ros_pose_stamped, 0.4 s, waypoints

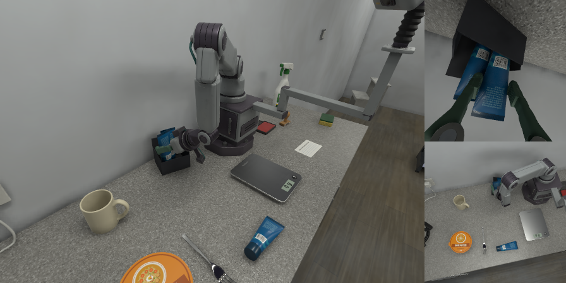R 309 -45 111, 6 -84 -53, 100 8 0, 49. Camera 682 477 539, -64 -54 -54, -65 76 2
pose: {position: {x: 0.3086, y: -0.0453, z: 0.1105}, orientation: {x: 0.594, y: 0.644, z: -0.329, w: 0.353}}
gripper: {position: 0.0488}

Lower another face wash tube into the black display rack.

pose: {position: {x: 0.3085, y: -0.0449, z: 0.0965}, orientation: {x: 0.594, y: 0.645, z: -0.328, w: 0.353}}
gripper: {position: 0.0390}
